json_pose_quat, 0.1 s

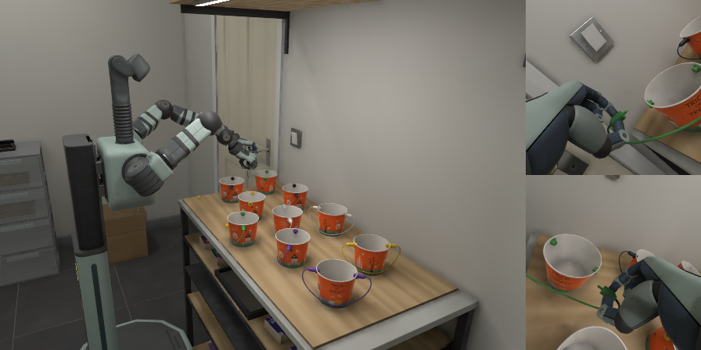R 581 26 144, 18 24 -95, 80 -60 0, 1, tips 15 28 90, 16 46 92, 6 38 53, -9 36 47. L 677 172 149, 27 -32 -91, -82 41 -40, 1, tips 14 -29 90, 15 -47 92, 5 -38 52, -9 -37 46. Base. Camera -173 -1449 677, 46 83 -32, 88 -48 2
{"right": {"position": [0.581, 0.026, 0.144], "rotation": [0.068, -0.884, -0.442, -0.138], "gripper": 0.001, "thumb": [0.015, 0.028, 0.090], "index": [0.016, 0.046, 0.092], "middle": [0.006, 0.038, 0.053], "ring": [-0.009, 0.036, 0.047]}, "left": {"position": [0.677, 0.172, 0.149], "rotation": [0.036, -0.497, 0.840, -0.214], "gripper": 0.001, "thumb": [0.014, -0.029, 0.090], "index": [0.015, -0.047, 0.092], "middle": [0.005, -0.038, 0.052], "ring": [-0.009, -0.037, 0.046]}, "base": [0.000, 0.000, 0.000]}

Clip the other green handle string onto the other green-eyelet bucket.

{"right": {"position": [0.586, 0.021, 0.135], "rotation": [0.066, -0.885, -0.442, -0.132], "gripper": 0.000, "thumb": [0.017, 0.045, 0.081], "index": [0.020, 0.030, 0.081], "ring": [-0.009, 0.037, 0.047]}, "left": {"position": [0.681, 0.168, 0.140], "thumb": [0.016, -0.045, 0.081], "index": [0.019, -0.030, 0.080], "middle": [0.006, -0.037, 0.053]}}
